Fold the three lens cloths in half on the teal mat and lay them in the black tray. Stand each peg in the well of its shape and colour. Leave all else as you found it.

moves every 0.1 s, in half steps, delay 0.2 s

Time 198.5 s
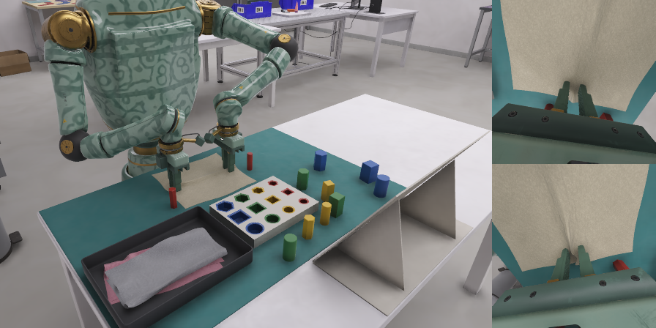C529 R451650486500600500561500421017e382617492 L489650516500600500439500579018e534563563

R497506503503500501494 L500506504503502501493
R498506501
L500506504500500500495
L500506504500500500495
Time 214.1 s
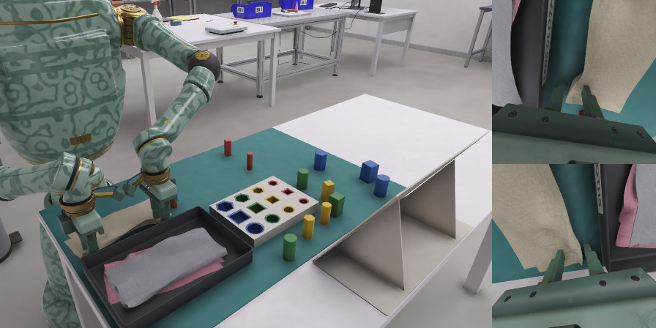C529 R413649417499600502566502425032e347611439 L448650449499600502434498575027e474565507

R504506494 L505506496
R504506494499500498494 L505506496500500500494
R504506494 L507506495
R506506493498500501495 L507506497497500499496
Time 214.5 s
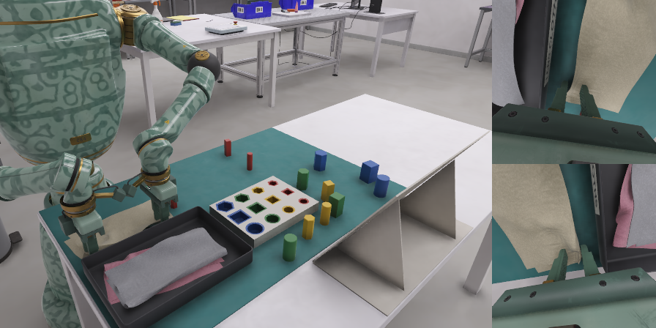C529 R414649416499600502566502425021e347610439 L448650448499600502434498575019e474565507

R505506491 L505506498
R503506492499500498494 L507506495499498498495
R503506492499500498500
R506506493497500499495e507504512 L507504495500500500496
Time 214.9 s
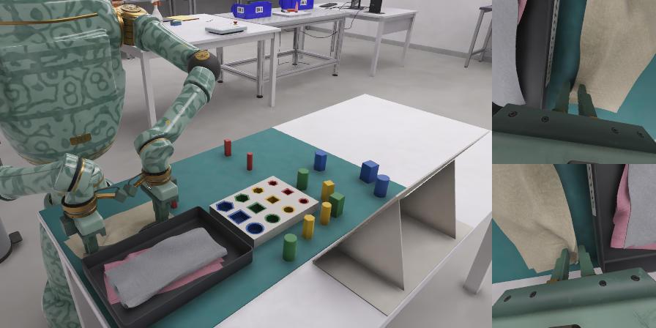C529 R414649416499600501566502425013e349610439 L449650448499600501434499575012e474565507

R505506491e507504512 L507504495
R506506493500500500495 L507504495499500498495
R505506491500500500495 L507504495
R505506491 L507504495
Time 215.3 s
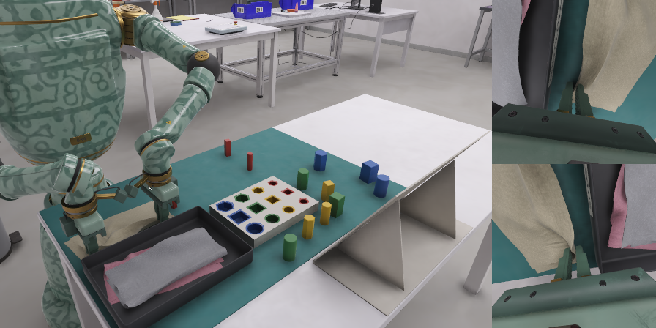C529 R415649415499600501566502425007e349610440 L449650447499600502434498575002e474565507

R504506494497500499500
hold
hold
hold
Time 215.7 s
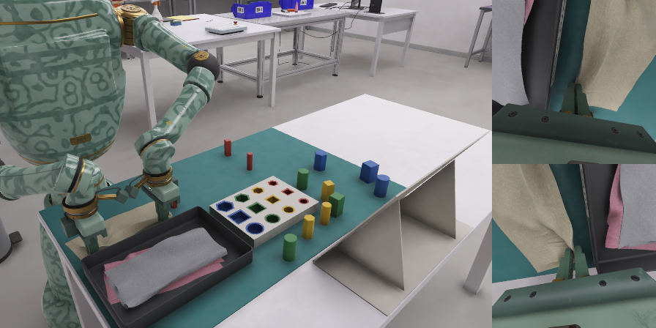C529 R415649414499600502566502425006e351610439 L450650446499600502434498575002e474565507

hold
R500500496 L503496497
R499492494497500497500 L500488496497500499500
R497480493496500495490 L498476495495500498500
R493468494496500495500 L493464494494500496500
R493460494494500496500 L494458496496500495500
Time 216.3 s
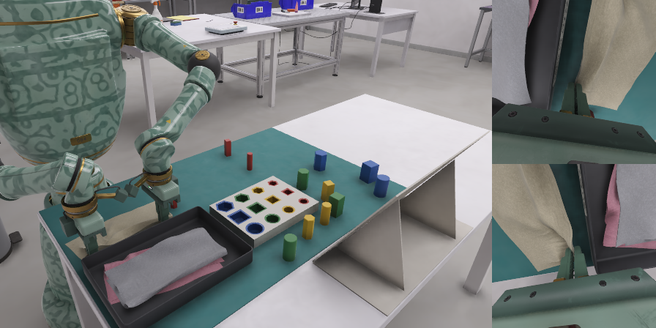C529 R416648413500600500566500425003e350610439 L450648446500600500434500575002e474564507

R496458495494500496500 L496458495496500495500
R497456497496500495500 L500458496496500495500
R497456497496500495500 L500456496496500495500
R499456498496500495500 L500456496496500495500
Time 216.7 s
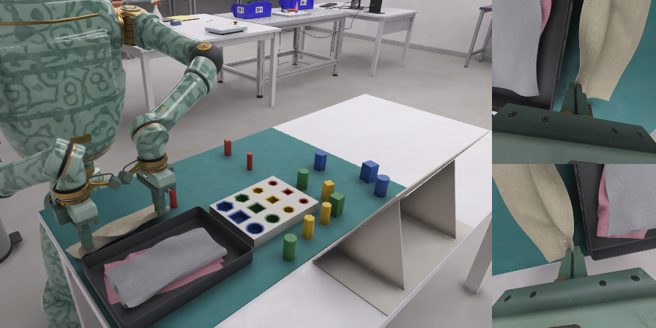C529 R414639412503600496566495425002e347609436 L449640444504600496434505575002e476559507

R501456497494500496500 L502456495496500495500e504464500
R504456498496500495500 L505456496494500496500
R504458498496500495500 L505456498494500496500
R506458499496500495500 L506460499496500495500
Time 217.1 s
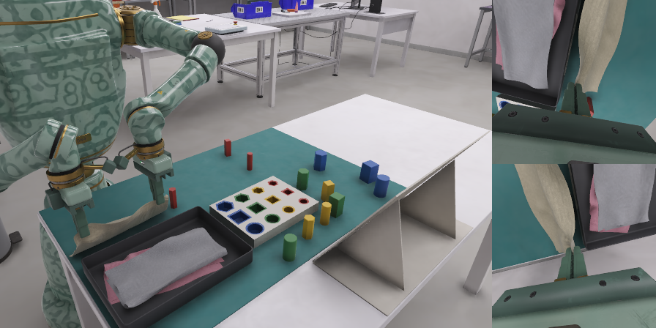C529 R414630412507599492566489425002e346606431 L450630443507599492434510574002e477552507

R506464499497500497500e501480473 L506464499496500495500
R504472498497500497500 L504474500
R502482499 L502482499
L500490500
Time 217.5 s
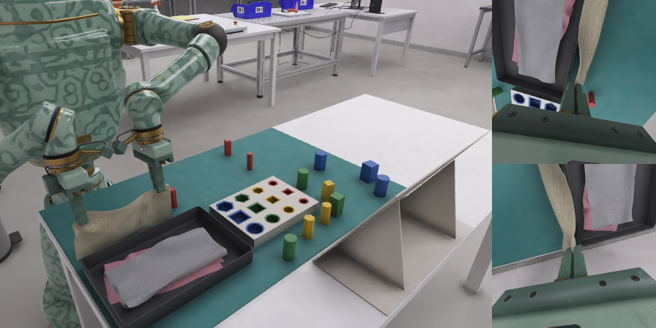C529 R416621411510599489565485426002e346601424 L451622443510599489434515574002e479545509

R500496500
R500498500
hold
hold
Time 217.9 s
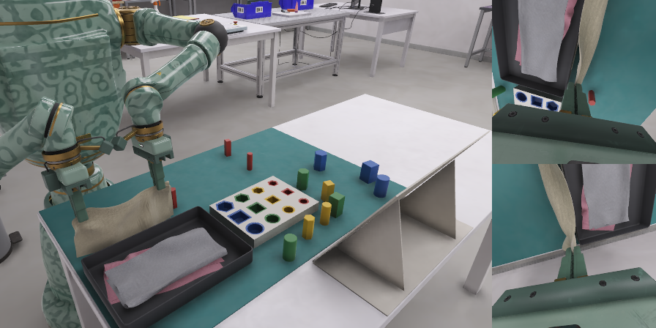C529 R416620411510599489565485426002e347600424 L451620443510599489434515574002e479545509

hold
hold
hold
hold
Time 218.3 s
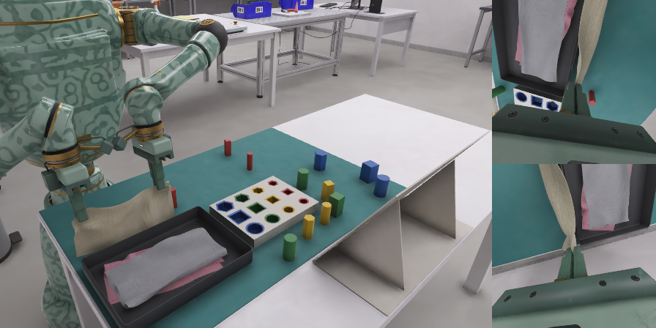C529 R416620411510599489565485426002e347600424 L451620443510599489434515574002e479545509

hold
hold
hold
hold
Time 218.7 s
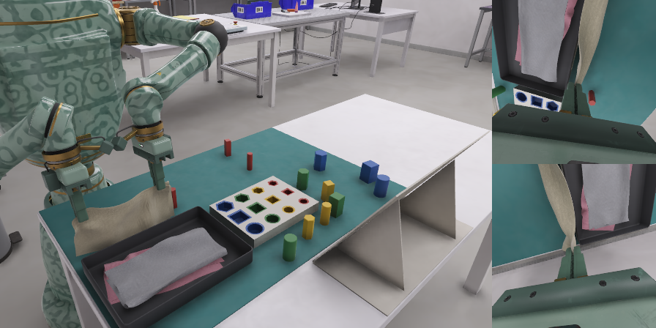C529 R416620411510599489565485426002e347600424 L451620443510599489434515574002e479545509

hold
hold
hold
hold
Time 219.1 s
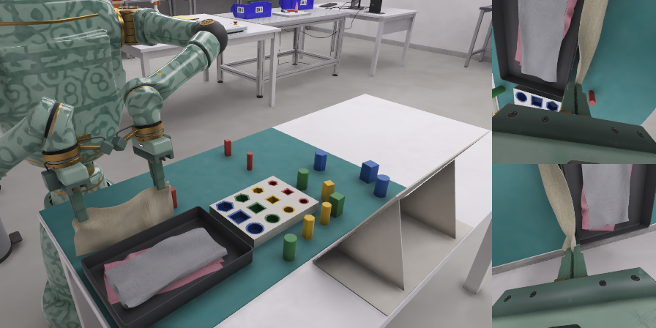C529 R416620411510599489565485426002e347600424 L451620443510599489434515574002e479545509

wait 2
R503498503 L506496504499500498500
R511496504499500498500 L513494505
R518492507497500499500 L521494508497500499500
R525490507497500499500 L526492510
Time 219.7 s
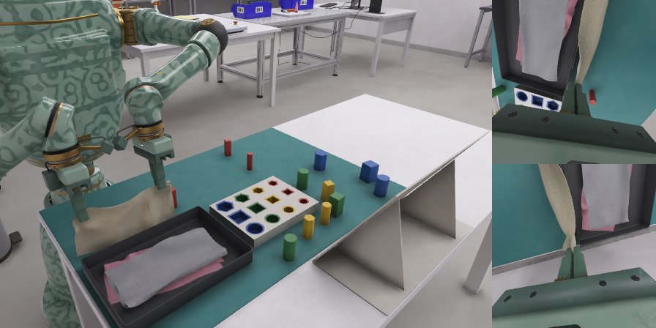C529 R416620411510599489565485426002e347600424 L452620443511599488435516574002e479545510

R527492501497500499500 L530492504497500499500
R527494492498500496500 L531494495498500496500
R527498482498500496500 L530500485498500496500
R526500475497500497500 L527502477
